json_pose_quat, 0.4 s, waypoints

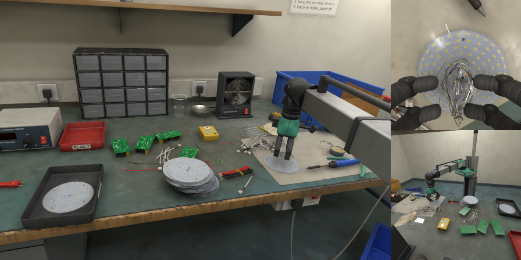R 770 513 32, 0 0 -100, -99 -14 0, 35, tips 18 -26 131, 18 26 131, -18 16 131, -18 -25 131. Camera -85 409 496, 79 43 -43, 50 -86 5
{"arm": {"position": [0.770, 0.513, 0.032], "rotation": [0.001, -0.756, 0.655, -0.001], "gripper": 0.035, "thumb": [0.018, -0.026, 0.131], "index": [0.018, 0.026, 0.131], "middle": [-0.018, 0.016, 0.131], "ring": [-0.018, -0.025, 0.131]}}

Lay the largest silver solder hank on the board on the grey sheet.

{"arm": {"position": [0.757, 0.519, 0.032], "rotation": [0.000, -0.756, 0.655, 0.002], "gripper": 0.021, "thumb": [0.018, -0.019, 0.128], "index": [0.018, 0.015, 0.126], "middle": [-0.018, 0.007, 0.126], "ring": [-0.018, -0.014, 0.127]}}
